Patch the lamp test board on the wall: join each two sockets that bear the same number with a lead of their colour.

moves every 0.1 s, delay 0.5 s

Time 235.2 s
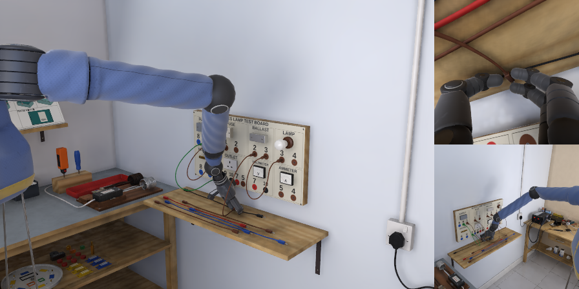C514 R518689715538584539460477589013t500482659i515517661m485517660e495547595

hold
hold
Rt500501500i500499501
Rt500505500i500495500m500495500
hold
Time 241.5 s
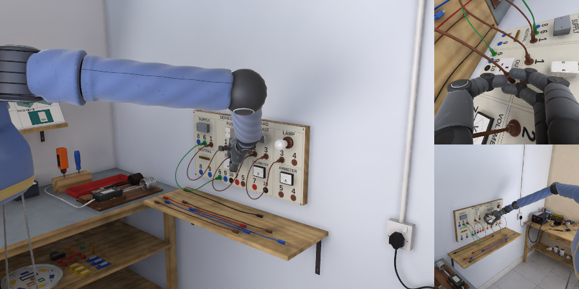C514 R514631715483547587510413549000t500491658i515514661m485501657e512539541

R503499503
R502498504
R502498503
R502498502
hold
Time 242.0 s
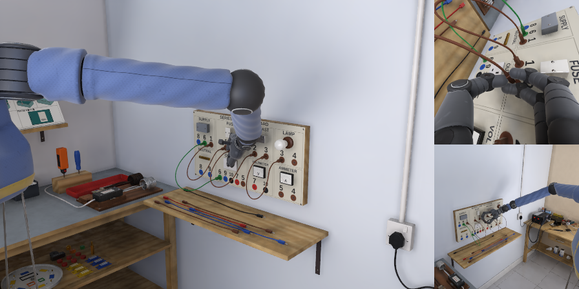C514 R512627721480543588521414547000t500491658i515514661m485501657e512540546

hold
Rt500514490i500483491m500494496
Rt500518487i500480489m500491494
R500498501t500519486m500490493
R502498502i500479488
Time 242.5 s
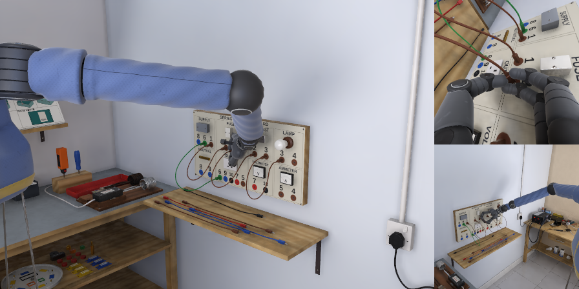C514 R514627723480543588520414547000t500491658i515514661m485501657e511540548

R503497502
R503497503
hold
hold
R501497500t500515490i500485492m500493495
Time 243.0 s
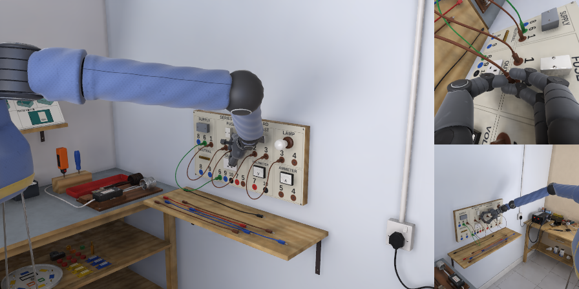C514 R514627723480543588520414547000t500491658i515513661m485500657e511540548

R498497499500501500500t500505497i500494498m500498499
R496499498502506497500t500499500i500500501m500501500
R495500498505512494500t500498500i500501500m500502500
R495500498506514492500t500497500i500502499m500503500
R495499500506515492500t500496499i500503499m500505500
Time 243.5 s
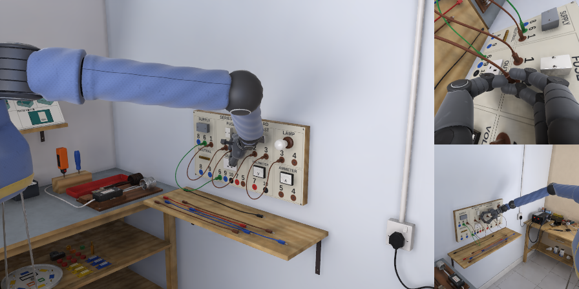C514 R514627724480543588520414547000t500491658i515513660m485500656e511541549

R496500501506515493500t500492500i500507499m500514502e498512506
R497500502506514493500t500492500m500513502e498510510
R498500501504509495500t500496501i500503500m500510503
Ri500498500m500505502
Rt500501500i500497500
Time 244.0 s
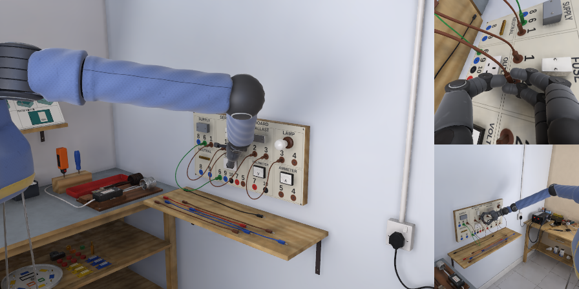C514 R514628723496539592520410539000t500488658i515515661m485502657e511543545

hold
R499498499m500501500
hold
hold
R498497499
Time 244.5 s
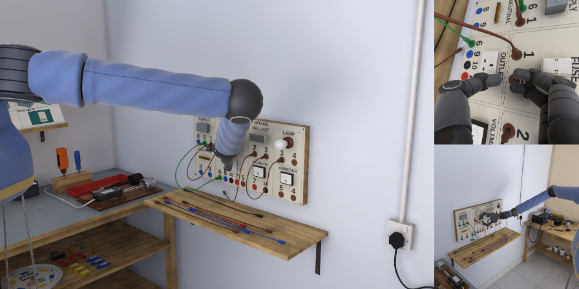C514 R514628724517531594518406528016t500480659i515520660m485517660e511546547

hold
hold
R499498499
hold
Rt500505500i500495500m500495500
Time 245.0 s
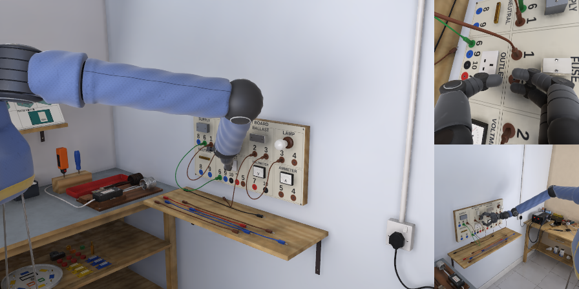C514 R514628724517531594518406528015t500481658i515518660m485518660e511546547

R498499500501500500500
Ri500495500m500495500
R498499500t500503500i500495500m500495500
Rt500503500i500495500m500495500
Rt500504500i500495500m500495500
Rt500504500i500496500m500496500
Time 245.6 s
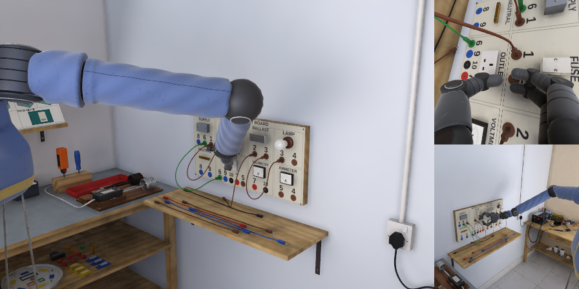C514 R514628724517531594518406528010t500483658i515516660m485516660e511546547

Rt500504500i500497500
Rt500504497i500496498m500496498
Rt500510493i500490495m500490495
R500497500t500516488i500485491m500485491
R502496503t500515490m500487492
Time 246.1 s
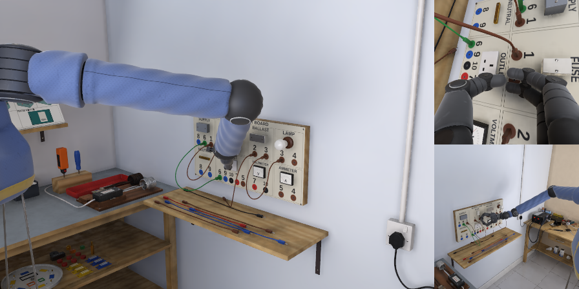C514 R514629724517530594518406527000t500489659i515509660m485508660e511547547

R503496504t500506498i500496498m500496498
R504497504t500501500i500501500m500501500
R505497505t500499500i500502500m500502500
R504496505t500498500i500502500m500502500
R506497505t500498501i500502501m500503502
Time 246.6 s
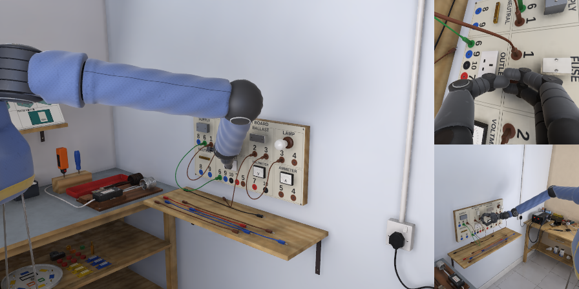C514 R514628724517530594518405527000t500494656i515503658m485503658e511547547

Ri500501501m500504502
Rt500499501
Rm500505502
hold
Rm500506503
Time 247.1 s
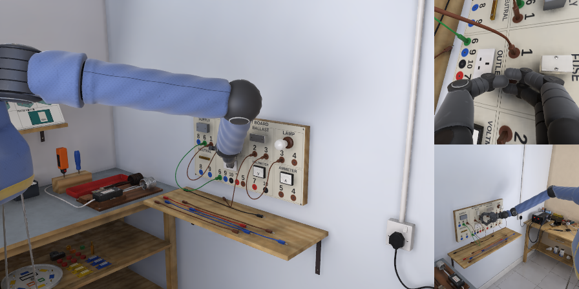C514 R516628726517530594518405527000t500492656i515505659m485503657e510547549

Rt500499501i500499500
R503498502t500498501i500501500m500507503
R500498500t500494501i500505500m500511503
R499497498t500490501i500509500m500515503
R499495497t500490501i500509500m500515503
R500492493t500494501i500506501m500514504
R501490489t500498501m500512504
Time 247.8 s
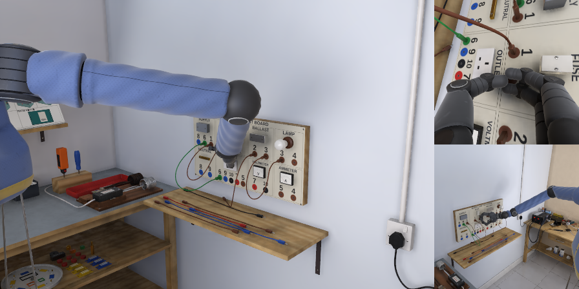C514 R516628726518529594517405526000t500491657i515506660m485502657e510547549

R501489484t500501500
R501487479i500501500m500500501
R502488481m500497500e502493483
Rm500496499e501494496
Rt500501500
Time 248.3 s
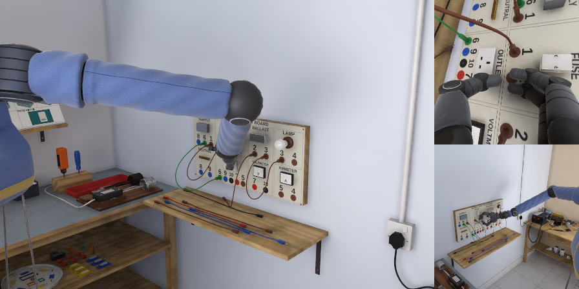C514 R516627725518530594518405527013t500480658i515515660m485515659e511547547

Rm500498499
hold
R495497494497498497500t500492500i500509500m500508500
R488495487493496492500
R483495483490495489500t500493500
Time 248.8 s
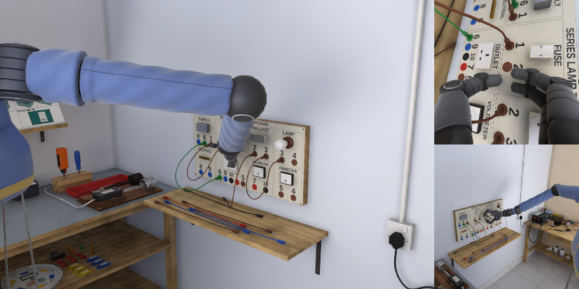C514 R518623716517530594518405527015t500481658i515517660m485519661e512543539

R481497482488495488500
R483499483488495488500
R483501483488494488500
R484502483487494487500
R485502482488495487500
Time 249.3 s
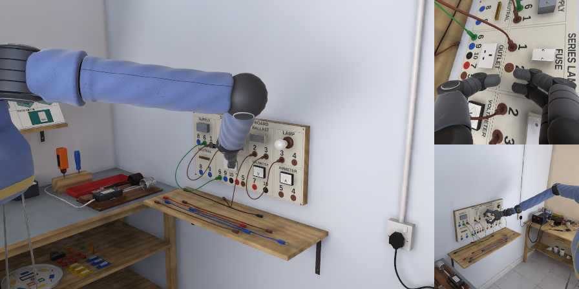C514 R516623714516534593512406532025t500476658i515523660m485523660e513541536

R484504482488495488500
R484505482488494488500e500492503
R485506483488494488500
R486508484488495488500
R486510484488495488500
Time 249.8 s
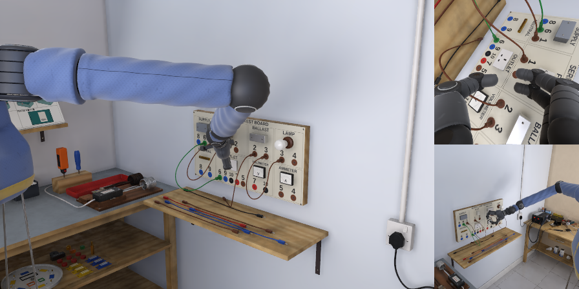C514 R508624705517548586489414550030t500473658i515525660m485525660e513535531

R487510484488495487500
R488511484488495487500
R489512485488495488500
R489514486487495488500e500496521
R490516487487495488500
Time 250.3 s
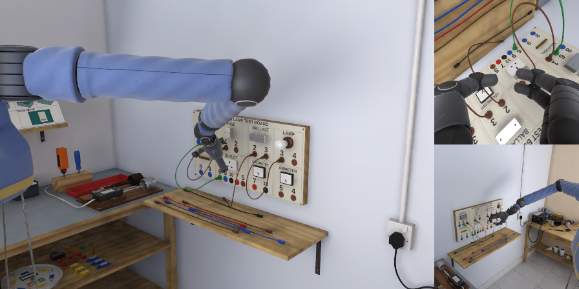C514 R500628694523562575462435566030t500473658i515526660m485525660e513532531

R493517489488495487500
R496520491488495487500
R499519496488496488500
R502516501488496488500
R502511503491496490500e495499530
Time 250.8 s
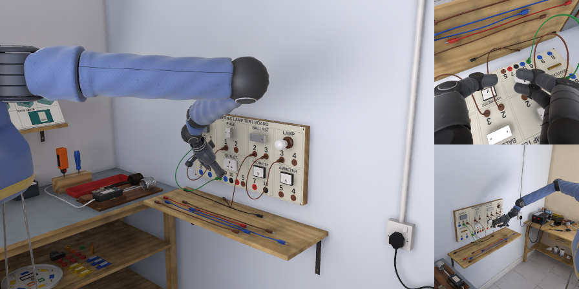C514 R495635687531570564444459572030t500473658i515526660m485525660e513531538

R500504502e497498516
R499498500499500499500e499500505
Re499501501
hold
hold
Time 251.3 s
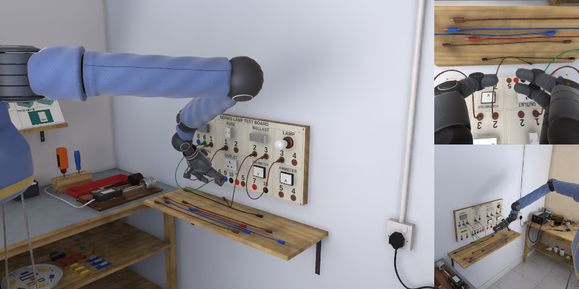C514 R494647682544575550429494571030t500473658i515526660m485525660e511532554

R504509504507501501500
R512517508514502503500
R520523509517502504500
R524525512517501503500e501518485
R526527517518501503500e499520496
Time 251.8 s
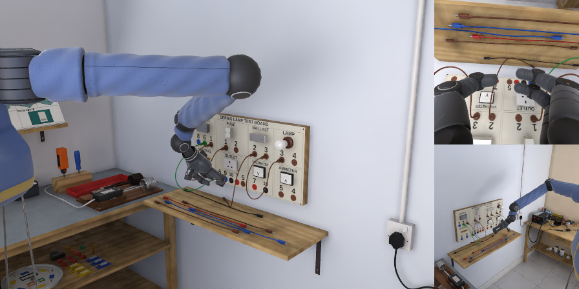C514 R494648683546574548428500569030t500473658i515526660m485525660e510531558

R527527521519501503500e497524504
R525526522514500502500e495523513
R522522522e493520522
R517518520e493515523
R512512516e494512520
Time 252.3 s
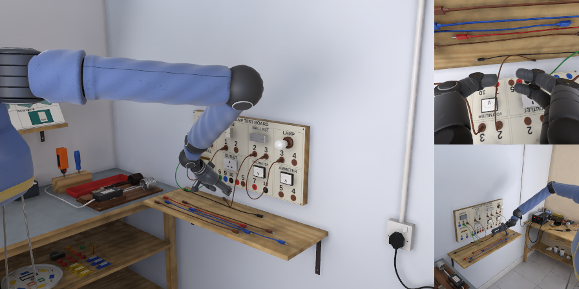C514 R501657687545567560431484570030t500473658i515526660m485525660e511538551

R506506508
R502500502
hold
hold
R500500502t500503500i500498500m500498500
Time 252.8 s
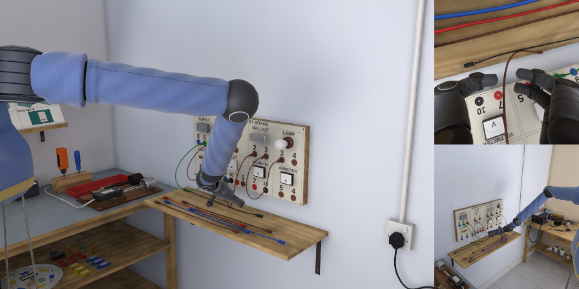C514 R515672701543554572433466566030t500473658i515526660m485525660e509548559

R501502504t500507500i500495500m500495500
R501502505t500506500i500495500m500495500
R501501504i500495500m500495500
Rt500502500i500495500m500495500
Rt500502500i500495500m500495500
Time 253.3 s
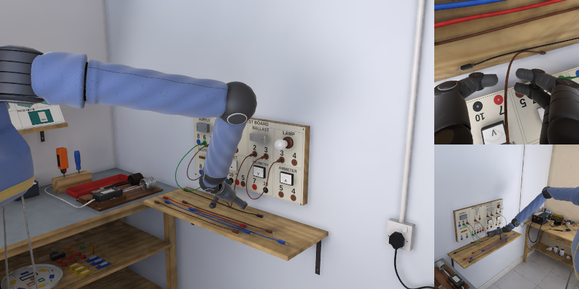C514 R517674703543554572432466565030t500473658i515526660m485525660e508549561

R499498499t500503500i500495500m500495500
Rt500503500i500495500m500495500
Rt500504500i500495500m500495500
R499498498t500504500i500495500m500495500
R497499492499499502500t500504500i500495500m500495500
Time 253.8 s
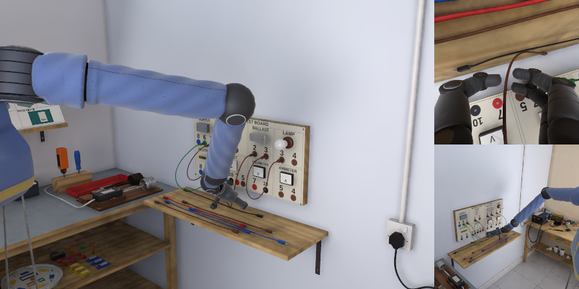C514 R518676706543554572432466565017t500479658i515519660m485519660e507550563

R496499485498499503500t500504500i500495500m500495500
R495499480497499503500t500504500i500495500m500495500
R494500477497498503500t500505500i500495500m500495500e504494487
R494501475496498503500t500505500i500495500m500496500
R494501476496498503500t500505500
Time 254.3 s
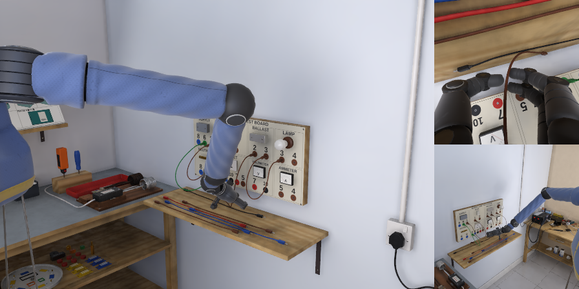C514 R519675705543554572432466565005t500484659i515512660m485511660e507551563

R495501475497498503500t500505499
R493501475497498504500t500501499i500498499m500498499
R494501474497498504500t500503497i500496497m500495497e503494484
R494501475496498503500t500505496i500494496m500494496e502496486
R495501479496499503500t500507495i500493496m500493496e502499481
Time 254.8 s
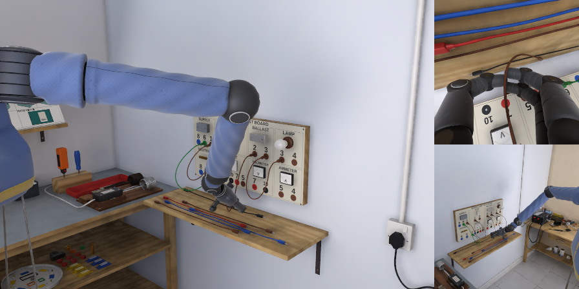C514 R516677694538560570432466565000t500490659i515505661m485505661e510547554

R495500484497499503500t500506496i500494497m500494497e501504482
R497499490498499502500
hold
hold
hold
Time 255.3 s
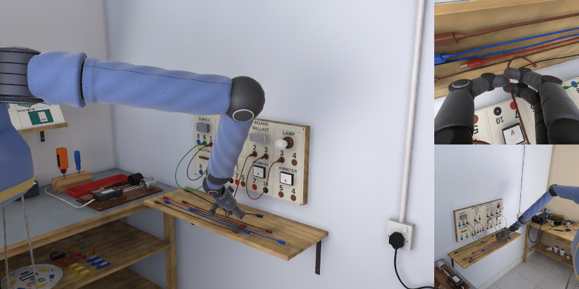C514 R514679681531567567432466565000t500492659i515504660m485503660e512544543

hold
hold
hold
hold
R499498504t500505497i500496498m500496498
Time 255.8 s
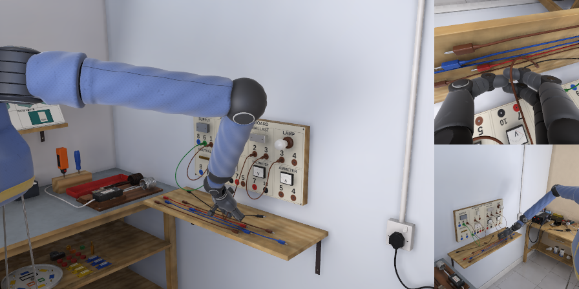C514 R513679676528570565433466566000t500492658i515503660m485503660e512544538

R498498508t500497499i500505499m500505499
R498497509t500486502i500515500m500515500
R499497509t500482501i500520500m500520500
R498496509i500518501m500518501
R497496509
R498497509t500497499
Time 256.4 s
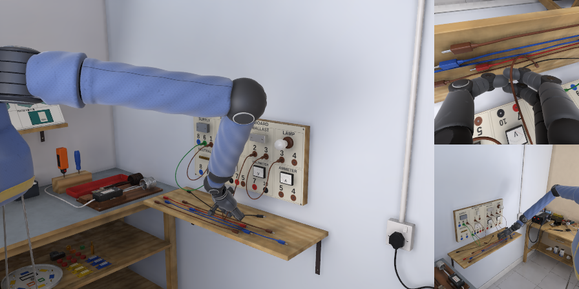C514 R513679677528570566433466566000t500492658i515503660m485503660e512545538

R499497508
R499497504
hold
hold
R498497499
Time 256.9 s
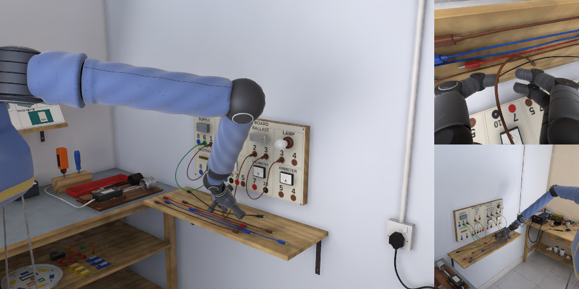C514 R512678683528570565433466566028t500474659i515525660m485525660e512545542

R496490494
R494483489
R493480486
R492480486
R493481486
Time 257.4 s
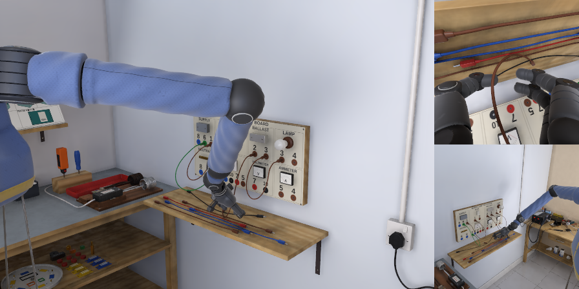C514 R512678684529570565433466566031t500473658i515526660m485526660e511545544

R493482488e502490486
R495488492
hold
hold
hold
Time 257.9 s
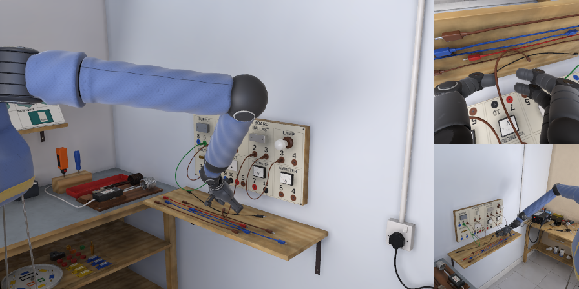C514 R510670679529570565433466566031t500473658i515526660m485526660e512542536

hold
R499498499
hold
R497494496t500506501i500495500m500495500e500495499
R494487489e500492491
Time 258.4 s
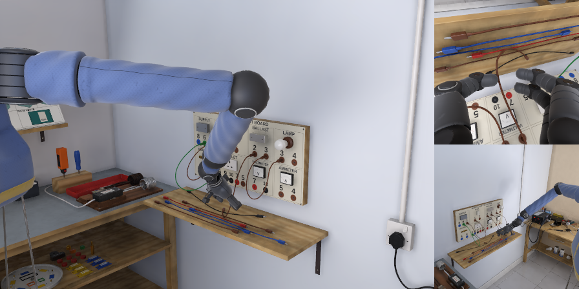C514 R508666676529570565433466566031t500473658i515526660m485526660e513539532

R486483491499499500500t500505500i500495500m500495500
R473486502497498501500t500503500i500495500m500495500
R467490519496498501500
R468496533495498501500t500498499i500499499m500499499e498499545
R480502542495498501500t500503497i500496498m500496498
R497505547495498501500t500502500i500499500m500499500
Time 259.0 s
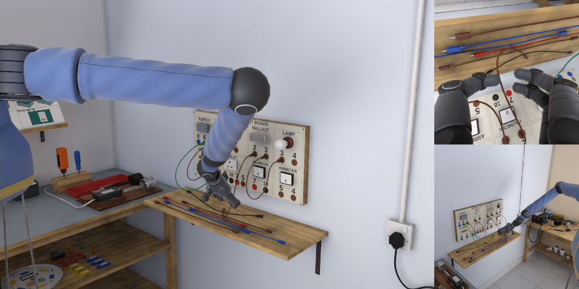C514 R507663673529570565433466566022t500478659i515522660m485522660e513537530

R511507547495498501500t500502499i500497499m500498499
R519508546495498501500t500506497i500495498m500495498e490502550
R520510541495498501500t500500501i500501501m500501501
R518510535495498500500
R514511525495498500500
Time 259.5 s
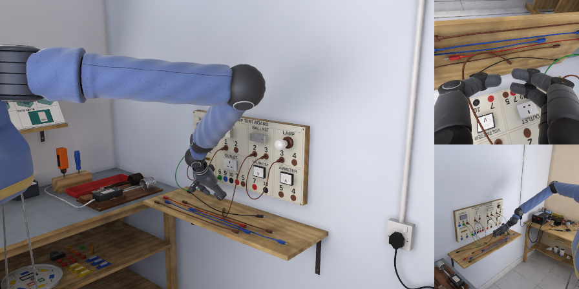C514 R493661688524576561431470565014t500480657i515517659m485517659e512536545

R509511515495498500500
R504508507497499500500
R501502501499500500500
hold
hold
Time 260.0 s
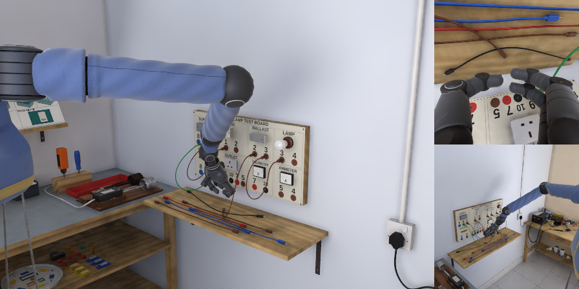C514 R503668711521582554428475565012t500482658i515517660m485517660e507539570

hold
R498512500500501500500e496506509
R498526499500502500500
R498531499500503500500
R499528499500503500500
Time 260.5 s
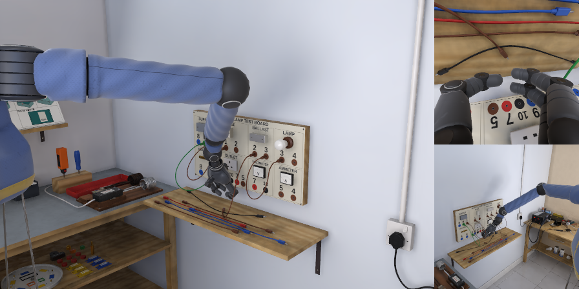C514 R505671714519584551427477565013t500481659i515517660m485517660e504540577

R499522498
R499515498
R499508499
R498504499
R498502499
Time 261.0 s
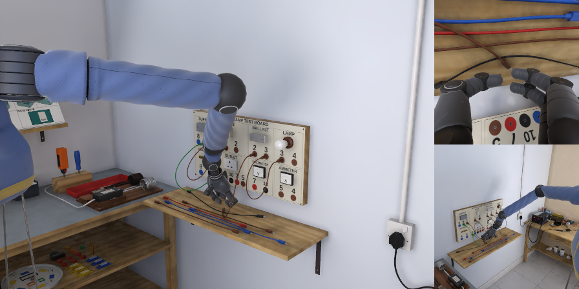C514 R505683714521584550430477567013t500481659i515517660m485517660e502545580

Re497502506
hold
hold
Rt500504500i500496500m500496500
Rt500505500i500495500m500495500
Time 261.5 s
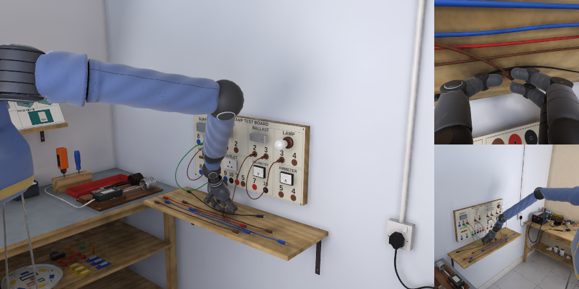C514 R505689714521584550430477568014t500481659i515517660m485517660e500550582

Rt500502500i500499500m500495500
Rt500500499m500495500
Rm500495500
Rm500495500
Rm500495499
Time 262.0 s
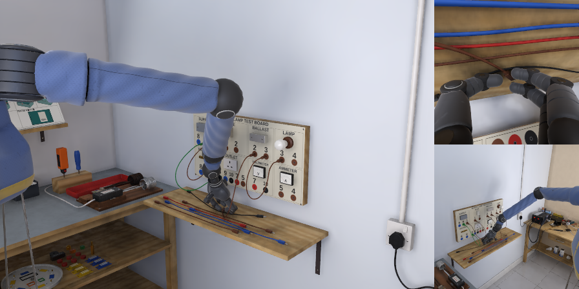C514 R505689714521584550430478568012t500482659i515517660m485516660e500549583

Rm500495500
Rt500502500i500499500m500498499
Rt500507497i500494498m500496497
Rt500512494i500490496m500493495
Rt500513493i500489495m500492495
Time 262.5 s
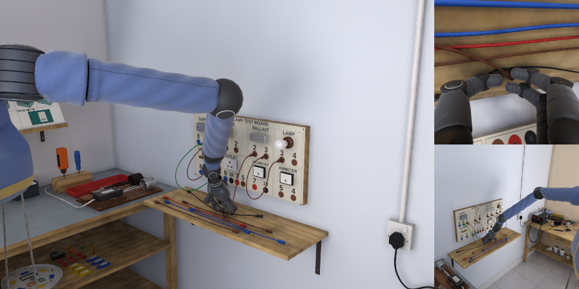C514 R505689714521584550430477568008t500482658i515517660m485509660e500549583

R499501498i500489496m500493497
Rt500509496
R499500498i500488495
R499495498500500499500t500510495m500494497
R499489499i500487495
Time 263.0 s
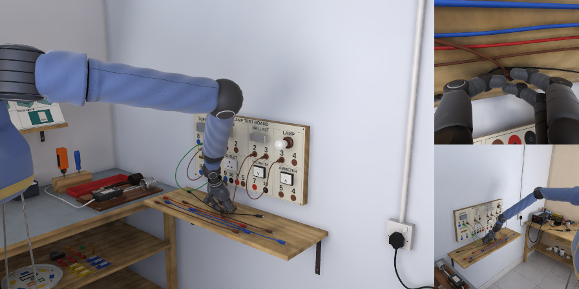C514 R505689714521584550430477568000t500487656i515516659m485502657e500549583

R499480500
R498474500t500511494i500487494m500494496
R498481499
Ri500486493m500493496
hold
